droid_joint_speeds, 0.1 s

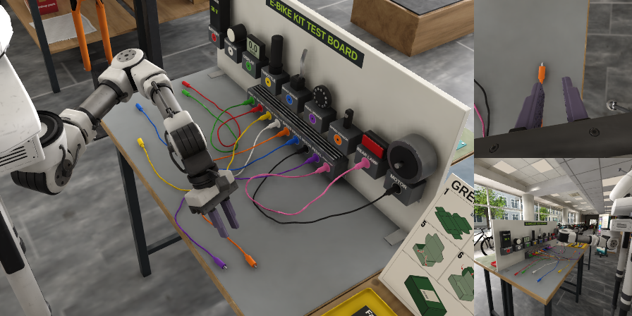R joints -37 96 79 137 -88 -66 -29, 547 -277 122, 14 -48 -86, -96 -29 0, 25. Torso joints 603. Base. Camera 141 -952 1036, 40 63 -67, 84 -54 0

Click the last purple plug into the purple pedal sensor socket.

[-0.02, -0.16, 0.37, 0.20, 0.42, 0.11, 0.07, 0.77, 0.001, 0.000, 0.000, 0.00]
